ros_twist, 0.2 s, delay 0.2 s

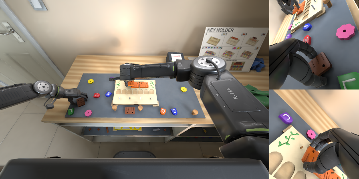R 545 52 67, -1 0 -100, 100 5 -1, 36, tips 14 15 104, 20 63 106, 5 63 105, -9 35 47, -18 35 43. L 430 334 21, 0 0 -100, -47 88 0, 54, tips 13 -6 105, 20 -73 105, 6 -73 105, -9 -34 55, -18 -32 50. Base. Head 0 54. Camera 127 3 566, 59 0 -81, 0 -100 0

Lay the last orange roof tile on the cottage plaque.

right_twist: {linear: {x: 0.000, y: -0.002, z: 0.000}, angular: {x: 0.00, y: 0.00, z: 0.00}}
right_gripper: {position: 0.021}
right_thumb: {thumb_x: 0.000, thumb_y: 0.000, thumb_z: 0.000}
right_index: {index_x: 0.000, index_y: 0.000, index_z: 0.000}
right_middle: {middle_x: 0.000, middle_y: 0.000, middle_z: 0.000}
right_ring: {ring_x: 0.000, ring_y: 0.000, ring_z: 0.000}
right_little: {little_x: 0.000, little_y: 0.000, little_z: 0.000}
left_twist: {linear: {x: 0.000, y: -0.002, z: 0.001}, angular: {x: 0.00, y: 0.00, z: 0.00}}
left_gripper: {position: 0.055}
left_thumb: {thumb_x: 0.000, thumb_y: 0.000, thumb_z: 0.000}
left_index: {index_x: 0.000, index_y: 0.000, index_z: 0.000}
left_middle: {middle_x: 0.000, middle_y: 0.000, middle_z: 0.000}
left_ring: {ring_x: 0.000, ring_y: 0.000, ring_z: 0.000}
left_little: {little_x: 0.000, little_y: 0.000, little_z: 0.000}
cmd_vel: {linear: {x: 0.000, y: 0.000}, angular: {z: 0.00}}
head: {pan: 0.00, tilt: 0.00}
